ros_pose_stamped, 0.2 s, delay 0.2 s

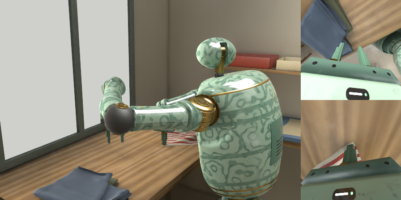R 504 -190 14, 0 0 -100, 97 25 0, 0. L 430 317 217, -1 0 -100, -74 -67 0, 42. Base. Camera -345 1243 685, 53 -81 -25, -84 -55 -1
right_pose: {position: {x: 0.5040, y: -0.1896, z: 0.0135}, orientation: {x: 0.611, y: 0.792, z: 0.000, w: 0.002}}
right_gripper: {position: 0.0000}
left_pose: {position: {x: 0.4303, y: 0.3166, z: 0.2171}, orientation: {x: 0.914, y: -0.407, z: -0.002, w: 0.001}}
left_gripper: {position: 0.0420}
base: {forward: 0.0000, left: 0.0000, turn_left: 0.000}

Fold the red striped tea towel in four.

right_pose: {position: {x: 0.5036, y: -0.1486, z: 0.0100}, orientation: {x: 0.590, y: 0.807, z: 0.000, w: 0.001}}
left_pose: {position: {x: 0.4308, y: 0.3166, z: 0.2168}, orientation: {x: 0.914, y: -0.407, z: -0.002, w: 0.002}}
base: {forward: -0.0001, left: -0.0001, turn_left: 0.000}
